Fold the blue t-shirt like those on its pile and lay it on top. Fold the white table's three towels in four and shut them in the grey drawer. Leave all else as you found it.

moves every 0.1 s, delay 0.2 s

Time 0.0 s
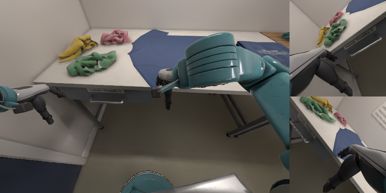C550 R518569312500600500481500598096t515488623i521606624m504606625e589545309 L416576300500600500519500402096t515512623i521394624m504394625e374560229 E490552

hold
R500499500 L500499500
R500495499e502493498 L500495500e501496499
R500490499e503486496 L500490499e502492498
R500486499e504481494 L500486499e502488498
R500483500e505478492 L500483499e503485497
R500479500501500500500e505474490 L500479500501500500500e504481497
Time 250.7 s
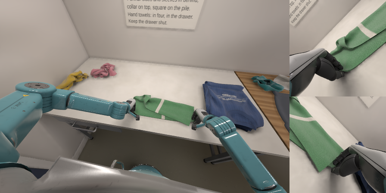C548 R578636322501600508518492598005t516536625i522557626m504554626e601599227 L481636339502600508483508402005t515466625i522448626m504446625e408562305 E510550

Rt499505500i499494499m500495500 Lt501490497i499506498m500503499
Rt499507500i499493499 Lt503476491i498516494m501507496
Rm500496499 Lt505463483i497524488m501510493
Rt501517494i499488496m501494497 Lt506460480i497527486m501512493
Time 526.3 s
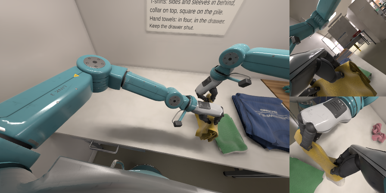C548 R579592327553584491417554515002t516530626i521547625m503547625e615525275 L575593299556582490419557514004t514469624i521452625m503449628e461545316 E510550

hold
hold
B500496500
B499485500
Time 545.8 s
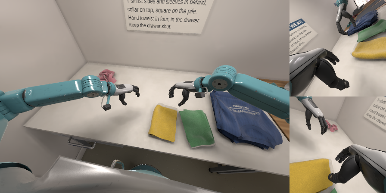C548 R542597331480597487451501587050t515514624i521579625m504580625e619553269 L481603338518597513424522439070t515496624i522411625m504411625e387557289 E510550

R523492493503512511500 L489498520499484501500
R523493493503512511500 L489498521499484502500
R522492494502512511500 L488499521498484502500
R522493494502511511500 L488498522499484501500
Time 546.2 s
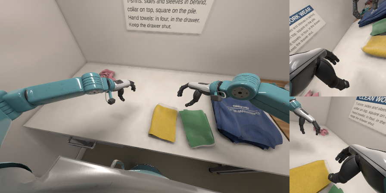C548 R551593329463593496467491594050t515514624i521579625m504580625e627553255 L476602346514598515440520423070t515496624i522411625m504411625e388558290 E510550

R522492493503511511500 L488499521499484501500
R522492493503512511500 L488499521499484502500
R522492493503512511500 L488499523498484502500
R522493494502511510500 L489499523498485501500
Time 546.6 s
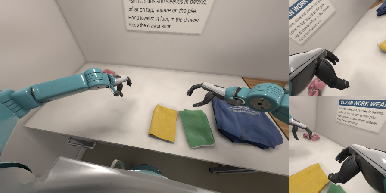C548 R560589327449586506485484598050t515514624i521579625m504580625e633551242 L471602355508599515460517410070t515496624i522411625m504411625e391559293 E510550

R518494495502509508500 L491499519499488501500
R513496496501507506500 L493499513500491501500
R506498497501504504500 L496500507500495501500
hold
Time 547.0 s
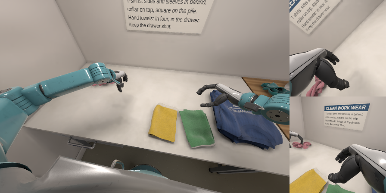C548 R569586325439577519504480598050t515514624i521579625m504580625e635547231 L466601364503599514479514403070t515496624i522411625m504411625e395560296 E510550

hold
hold
B500503500
B501513500
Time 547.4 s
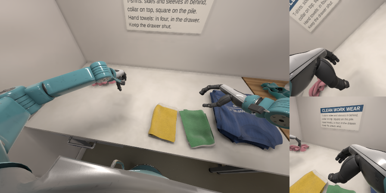C548 R570585324437575521508479597050t515514624i521579625m504580625e636546228 L465601366502599514484514402070t515496624i522411625m504411625e396561297 E510550

B503526500
B504538501
B504548501
B505555501
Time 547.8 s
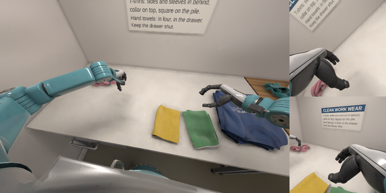C548 R570585324437575521508479597050t515514624i521579625m504580625e637546228 L464601366502599514483514402070t515496624i522411625m504411625e398561297 E510550

B506559500
B506560500
B505558501
B505552501
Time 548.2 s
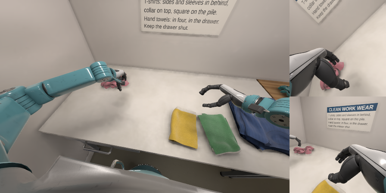C548 R570585324437575521508479597050t515514624i521579625m504580625e639546227 L465601366502599514483514402070t515496624i522411625m504411625e400561296 E510550

B504543501
B503533500
B502521500
hold
